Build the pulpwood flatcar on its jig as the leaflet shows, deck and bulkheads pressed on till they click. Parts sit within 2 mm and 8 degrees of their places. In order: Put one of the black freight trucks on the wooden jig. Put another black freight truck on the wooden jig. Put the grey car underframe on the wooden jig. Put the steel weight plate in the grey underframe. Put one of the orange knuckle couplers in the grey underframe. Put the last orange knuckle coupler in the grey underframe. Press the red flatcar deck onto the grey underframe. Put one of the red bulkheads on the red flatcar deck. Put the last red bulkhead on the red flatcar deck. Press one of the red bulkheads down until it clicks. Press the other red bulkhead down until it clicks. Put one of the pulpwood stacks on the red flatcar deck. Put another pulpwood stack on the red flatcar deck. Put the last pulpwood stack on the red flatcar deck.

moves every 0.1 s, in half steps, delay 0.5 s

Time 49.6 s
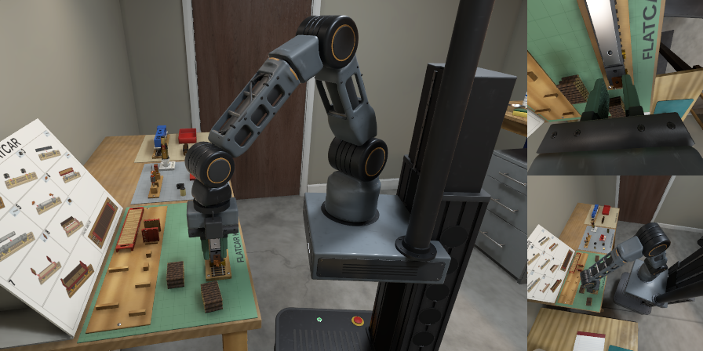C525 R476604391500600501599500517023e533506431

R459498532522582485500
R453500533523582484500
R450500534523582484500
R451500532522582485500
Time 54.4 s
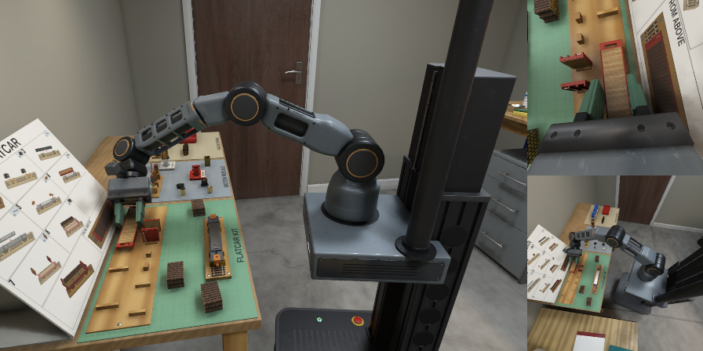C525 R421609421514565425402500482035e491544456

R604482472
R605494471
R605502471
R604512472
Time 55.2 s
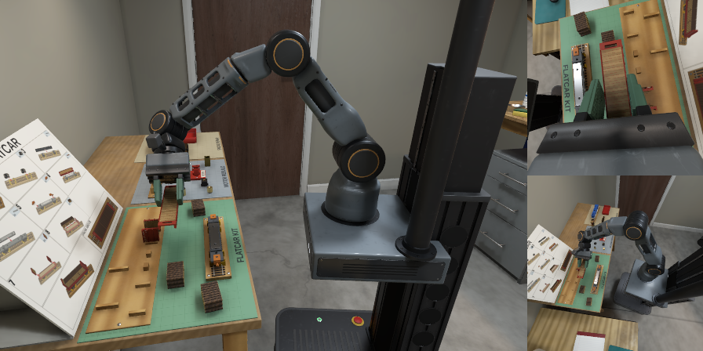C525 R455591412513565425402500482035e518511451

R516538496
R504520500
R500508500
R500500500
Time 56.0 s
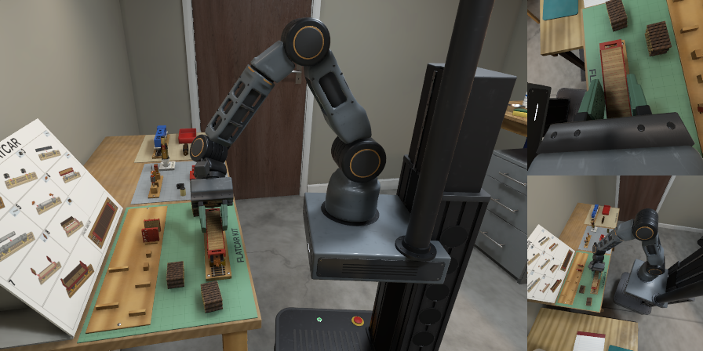C525 R475604407514565425402500482035e524508449

R498514499499500497500
R498518499
R499516502500500500500
R501516503502500501500
R501518503503500502500
R500524504
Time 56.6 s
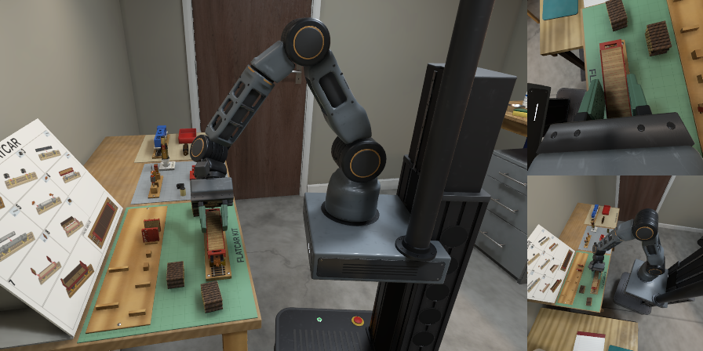C525 R476605407514565425402500482035e523508449

R499526506505500499500
R499528506
R500526504
R501520503
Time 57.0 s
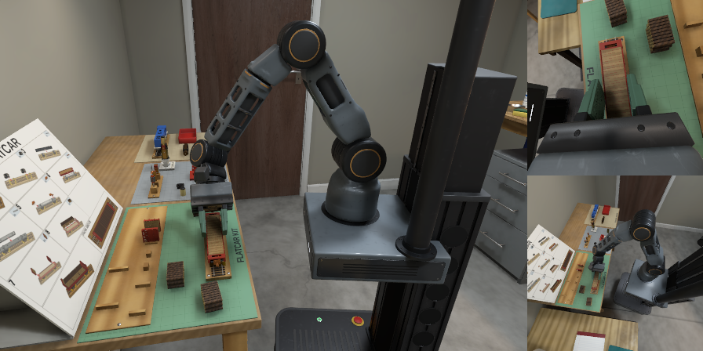C525 R475607407514565425402500482035e521509449

R501514503503500499500
R502506501501500498500
R503500499501500498510
hold
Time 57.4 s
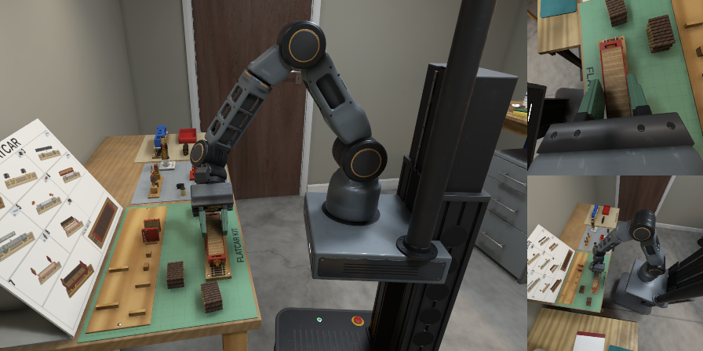C525 R475607407514565425402500482035e521509449

hold
hold
hold
hold
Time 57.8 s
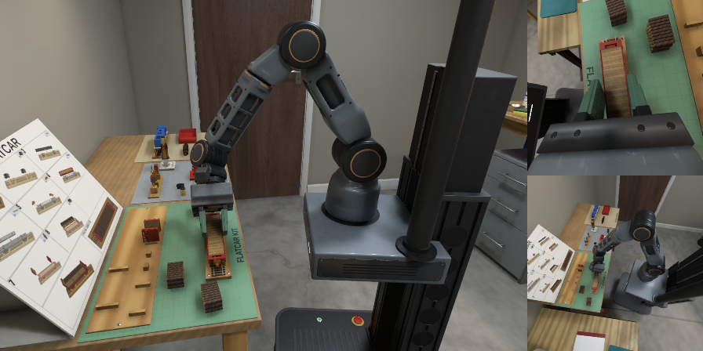C525 R475607407514565425402500482035e522509449

R498480499
R496456500
R483432506
R463422511498498499505
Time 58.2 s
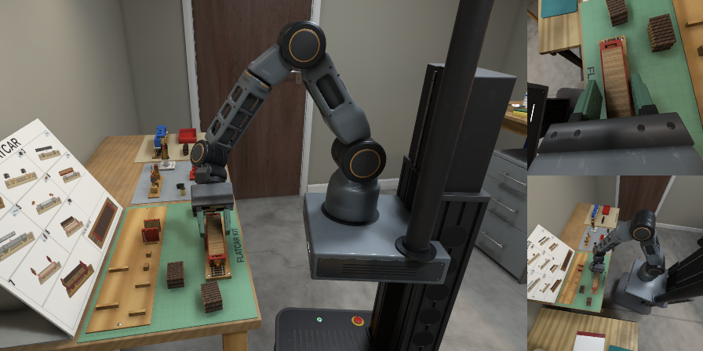C525 R476607407514565425402501482045e522509449

R438432520496500500500
R418452526494500499500
R403476532494500499500
R400494532494500499500
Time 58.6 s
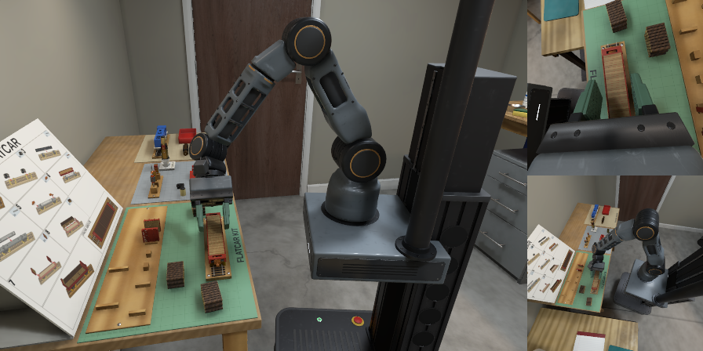C525 R475601406514565425402501482045e524508449

R401512531494502499500
R407526529494502499500
R424544523
R446558517
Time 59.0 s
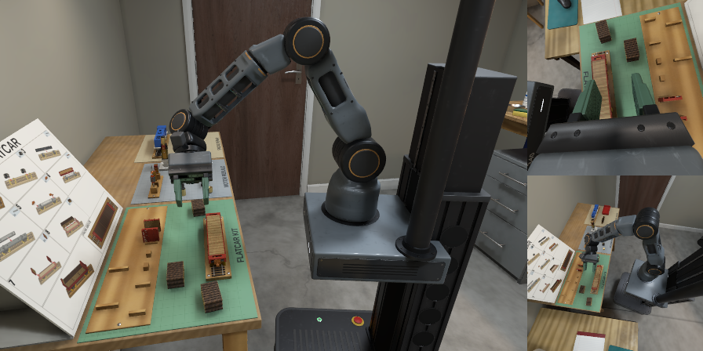C525 R461588411515563423402501481050e524508451

R472556509499500502500
R489542503
R497522501
hold
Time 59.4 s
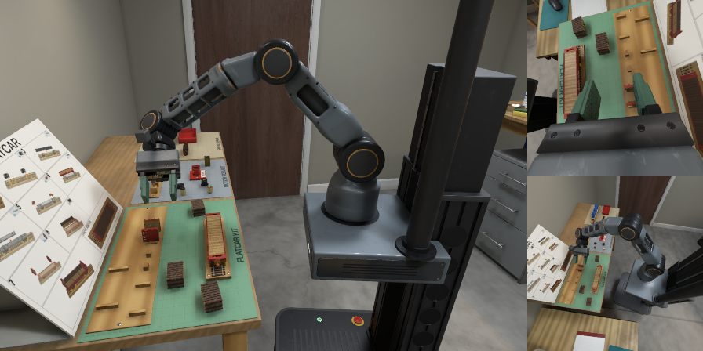C525 R441591417515559421402501482050e509519454

hold
hold
R501516498
R501532498
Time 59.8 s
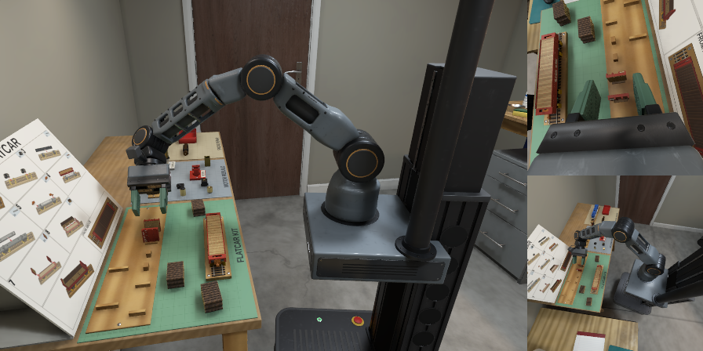C525 R436601419515559421402501482050e500528455

R500538500
R500532500
R502518501
R500506500
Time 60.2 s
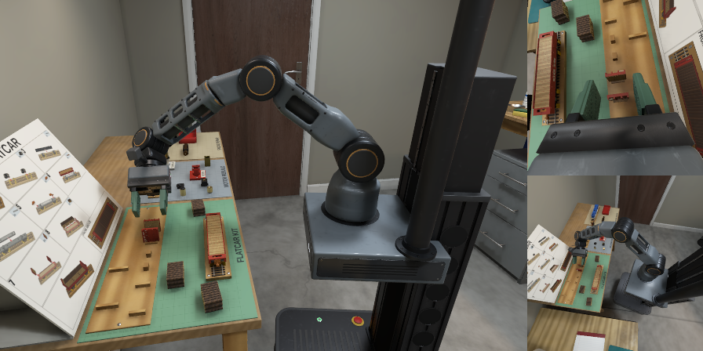C525 R436601419515559421402500482050e500528456

R500500500
R500500500502500501475
hold
R500500500500500500500
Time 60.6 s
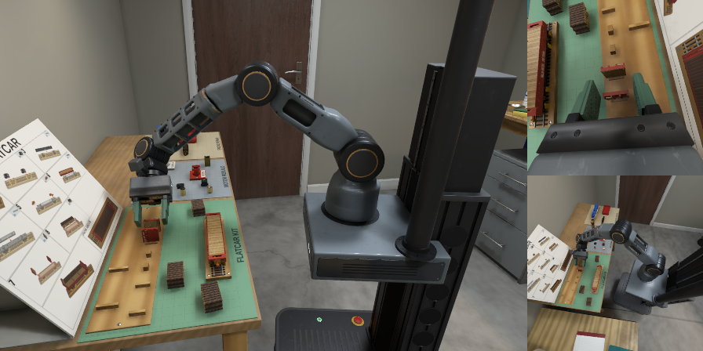C525 R436609419515559421402501482050e498532456

R500502500
hold
hold
hold
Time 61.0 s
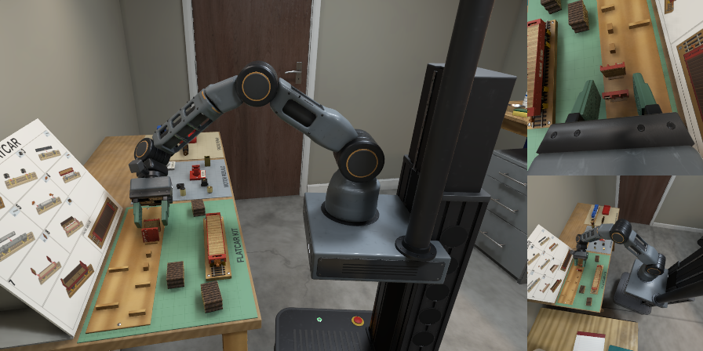C525 R436609419515560421402500482050e498532456

hold
hold
hold
R506480501
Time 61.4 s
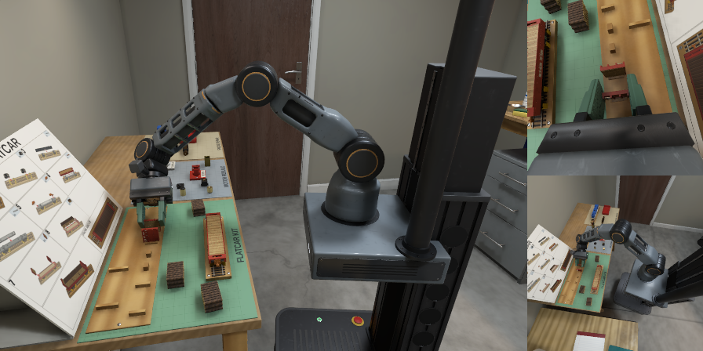C525 R436609419515559421402500482035e498532456

R516458505
R549448512
R580454521
R601468526
R607482527
R603494525
R593500524
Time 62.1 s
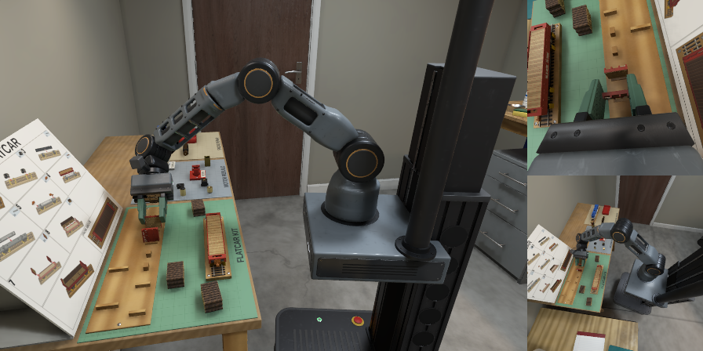C525 R437605419515559421402500482035e500529456

R568508518
R541512512
R519510507
hold
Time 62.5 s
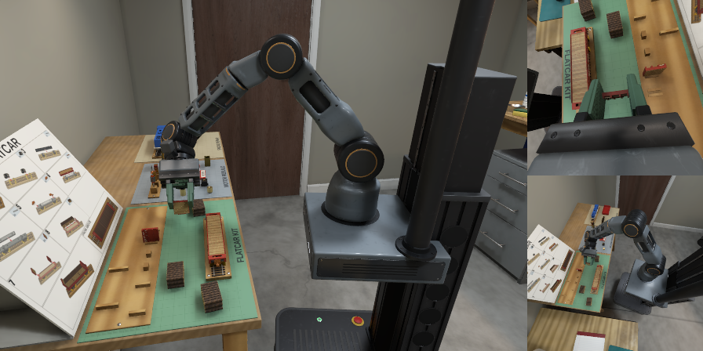C525 R456598424514559421402500482035e514515457

hold
hold
R501506498
R501510498
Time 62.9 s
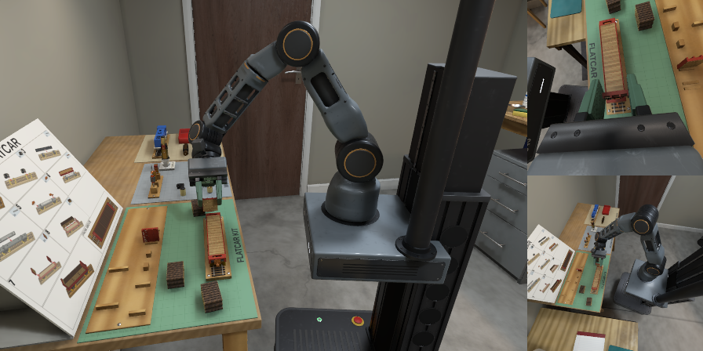C525 R471599428515559421402500482035e522509459

R500510500
R500508500500500500510
R502506501
hold
hold
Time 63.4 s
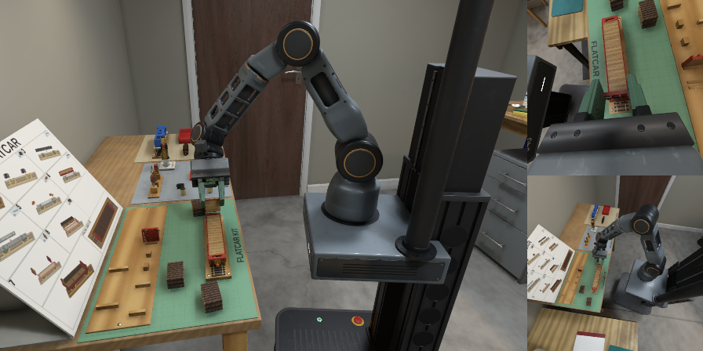C525 R472600428515559421402500482035e521510459

hold
hold
R500476500
R498450499
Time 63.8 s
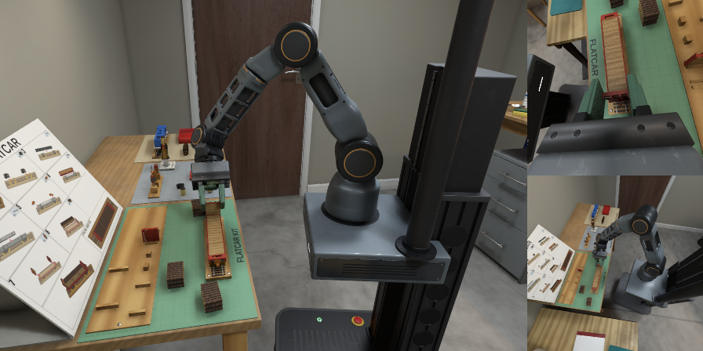C525 R472602428515559421402500482044e521510459

R497418498
R493398496
R488386493
R481386489500500500505
R467392481
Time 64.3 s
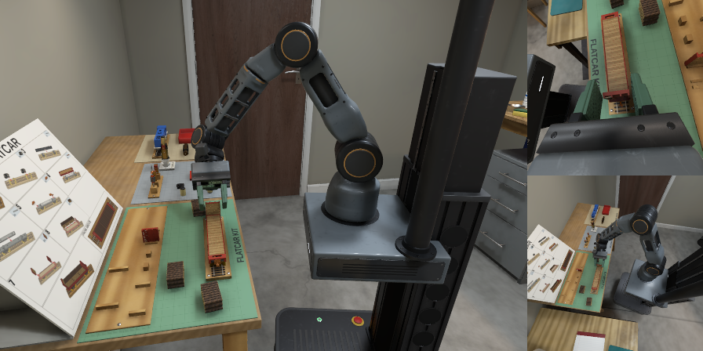C525 R472600428515559421402500482045e522509459

R452404472
R430430462
R412462452498500499500
R406504448
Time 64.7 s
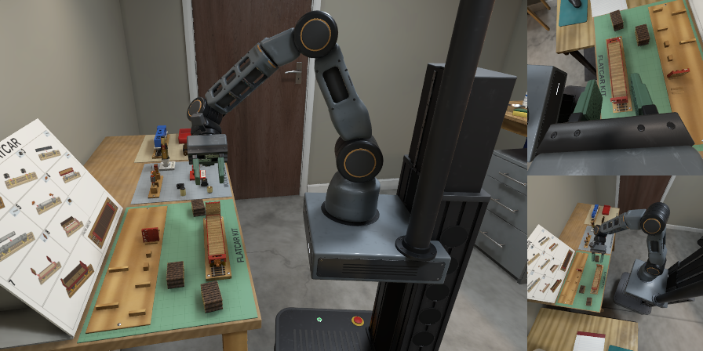C525 R470581427515560421402500482045e532504457

R409540450
R428574461
R447598472
R466612483
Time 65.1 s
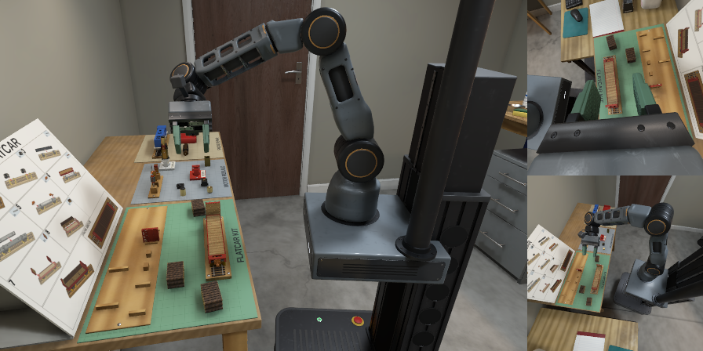C525 R461561422515560421402500482050e533503455

R476616489
R487610495
R493600496
R498576499
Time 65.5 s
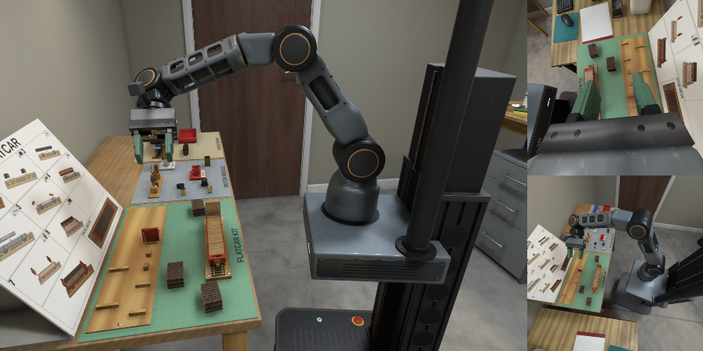C525 R443567412515559421402501481050e516513452

R501550498
R500524500
hold
hold
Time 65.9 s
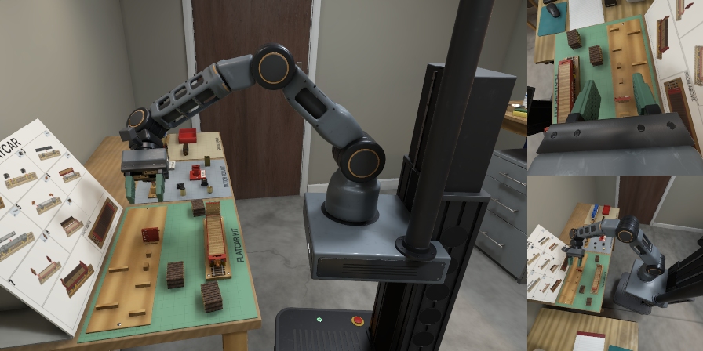C525 R438589410515559421402501482050e506522451

hold
hold
R500516500
R500532500
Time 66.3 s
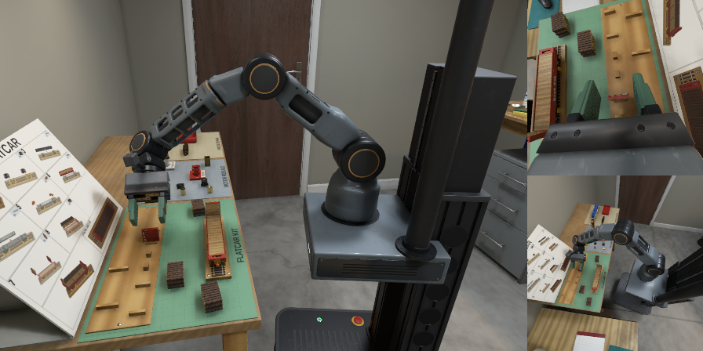C525 R437601409515559421402500482050e501527451

R500538500
R502532501
R502518501
hold
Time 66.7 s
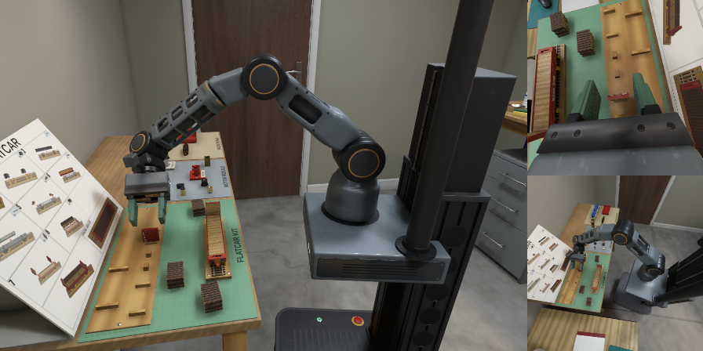C525 R437601409515559421402500482050e502527451

hold
R500500500500500500475
hold
R500502500
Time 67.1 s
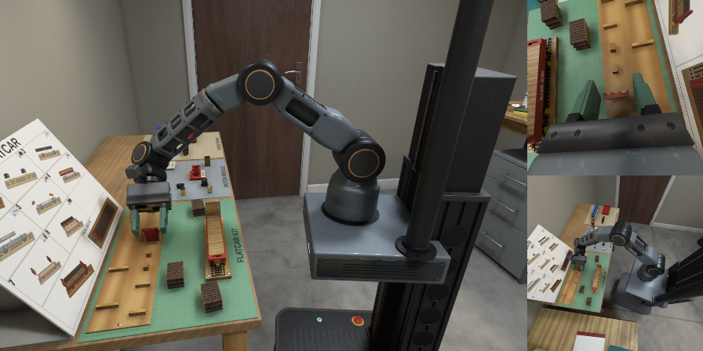C525 R438608409515559421402501482050e499530451

hold
hold
hold
hold
hold
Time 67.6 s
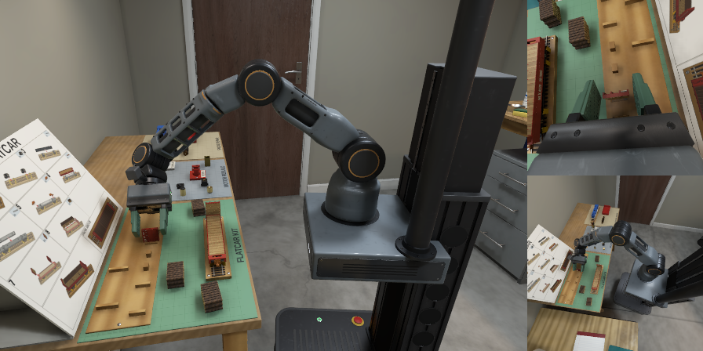C525 R438609409515559421402500482040e499530451

R506484497
R518466489
R545458475
R571464460
R588474452
R594482450
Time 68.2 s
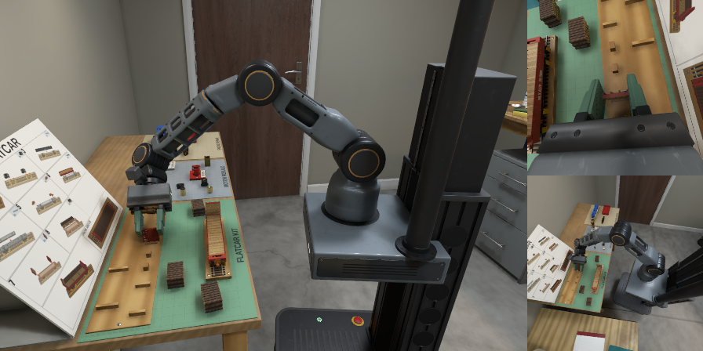C525 R438609409515559421402501482035e499530451

R595488451
R595488451
R589492454
R577498459
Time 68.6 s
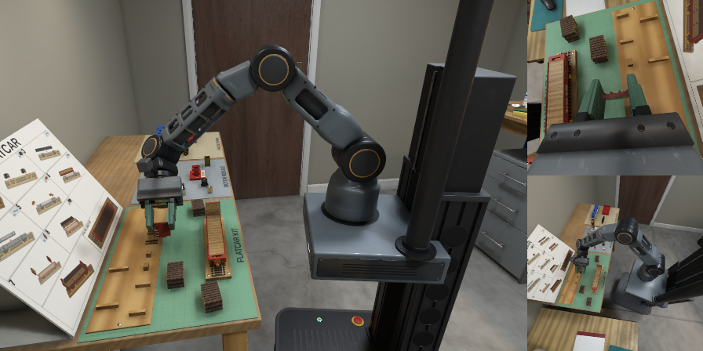C525 R448601403514559421402500482035e506522449

R555504469
R536508482
R516506493
hold
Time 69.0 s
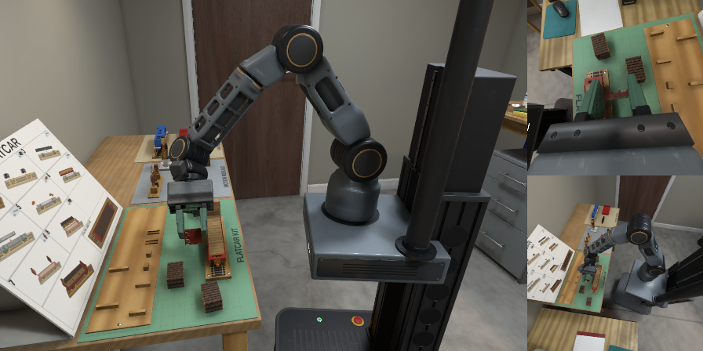C525 R468598393515559421402500482035e519511445

hold
R500504500
R503508499
R501510498
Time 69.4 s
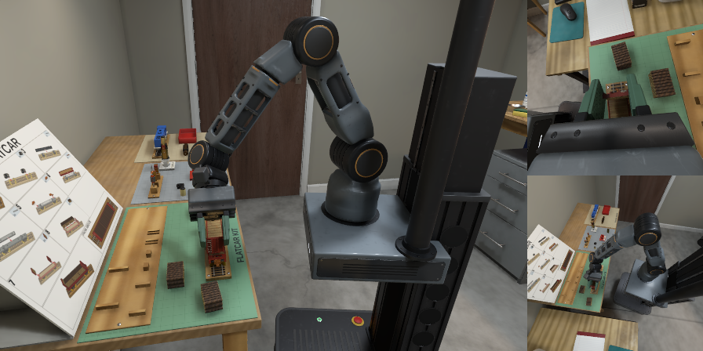C525 R479600387515559421402500482035e526507442

R500510500498500499510
hold
R500502500500500500500
hold
hold
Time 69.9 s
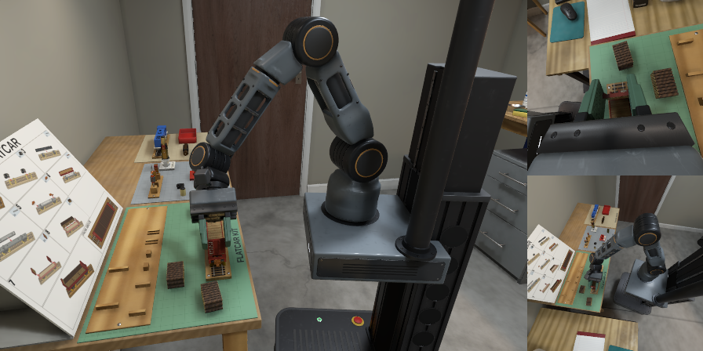C525 R479601387515559421402500482035e525508442

hold
hold
hold
hold
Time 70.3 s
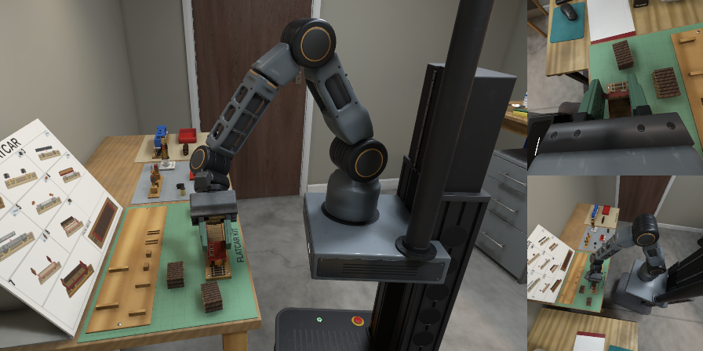C525 R479602387515559420402501482044e524508442

R500478500
R500452500
R501422503
R499406506500498500540
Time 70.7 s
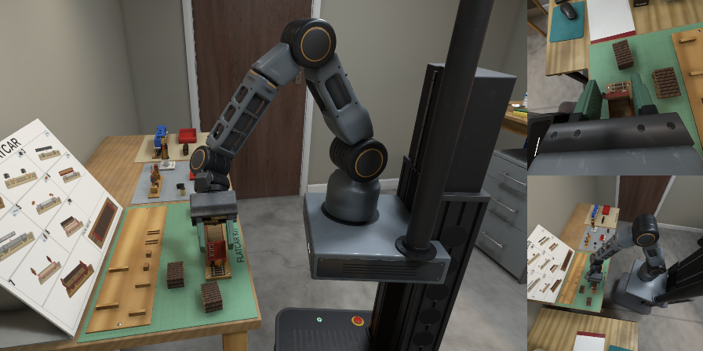C525 R479602387515559421402501482045e524508442

R499410509503490506540
R500428512504480516540
R499454513508462530540
R499476513511448541540
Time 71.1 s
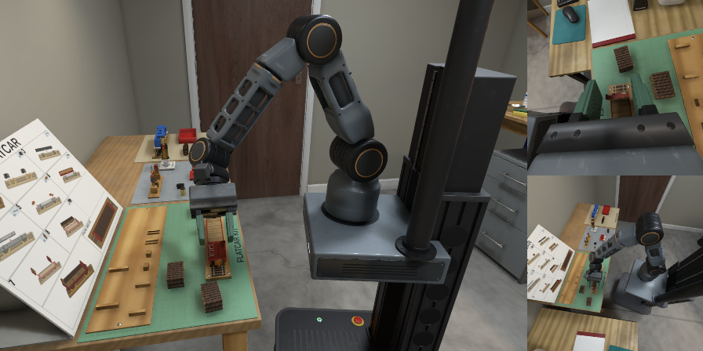C525 R479593387515559421402501482045e530505443

R498490515514438547535
R499494518515434550500
R497498521514434552500
R497502521514434552500
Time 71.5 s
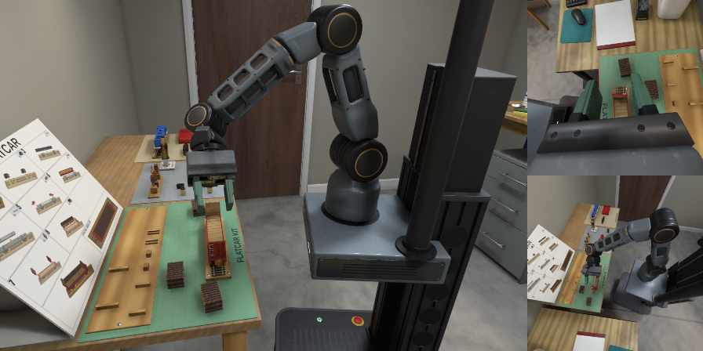C525 R479578389518562424404493472050e538502446

R495510520516436553500
R493514519514436552500
R495516516514440547500
R495522513514446543500
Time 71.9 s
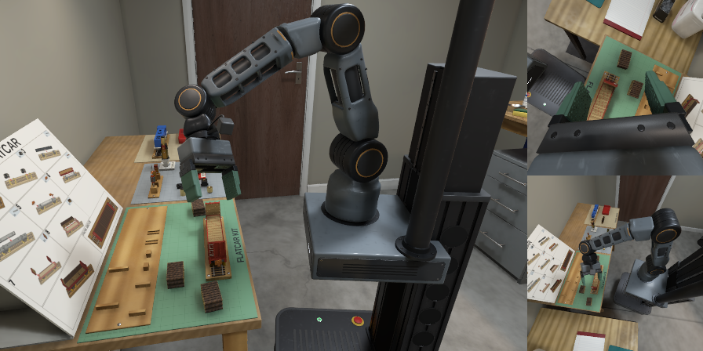C525 R479576393524577441433469432086e539501445

R495542513510460534500
R496562514505474519500
R498580511502488508500
R499584506
